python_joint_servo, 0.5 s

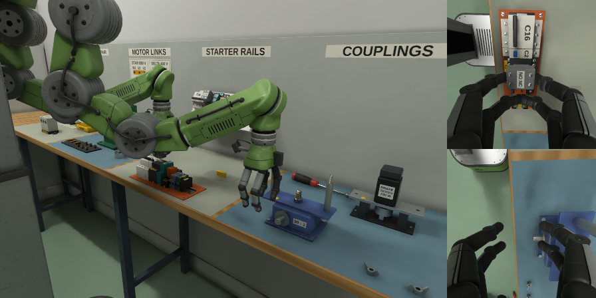R joints 52 -17 60 70 119 149 66, 317 -504 100, 0 0 -100, 100 0 0, 56, tips 18 -36 147, 18 36 147, -18 36 146, -18 -36 146. L joints -42 -18 68 63 118 151 -20, 374 -68 121, -1 0 -100, 100 0 -1, 34, tips 19 24 146, 18 -27 146, -18 -5 139, -18 5 139. Torso joints 738. Base. Camera -258 -831 439, 75 59 -30, 62 -79 1
right.servo_j([0.910, -0.300, 1.048, 1.229, 2.070, 2.607, 1.158])
right.gripper.move(0.056)
right.move_thumb(0.018, -0.036, 0.147)
right.move_index(0.018, 0.036, 0.147)
right.move_middle(-0.018, 0.036, 0.146)
right.move_ring(-0.018, -0.036, 0.146)
left.servo_j([-0.732, -0.307, 1.183, 1.105, 2.057, 2.627, -0.356])
left.gripper.move(0.034)
left.move_thumb(0.019, 0.024, 0.146)
left.move_index(0.018, -0.027, 0.146)
left.move_middle(-0.018, -0.005, 0.139)
left.move_ring(-0.018, 0.005, 0.139)
torso.move(0.738)
base.move(0.000, 0.000, 0.000)

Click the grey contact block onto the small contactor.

right.move_thumb(0.018, -0.037, 0.146)
right.move_index(0.018, 0.037, 0.147)
right.move_ring(-0.018, -0.036, 0.147)
left.servo_j([-0.733, -0.309, 1.169, 1.114, 2.074, 2.611, -0.343])
left.gripper.move(0.019)
left.move_thumb(0.019, -0.017, 0.122)
left.move_index(0.018, 0.029, 0.108)
left.move_middle(-0.018, 0.026, 0.116)
left.move_ring(-0.018, -0.027, 0.116)
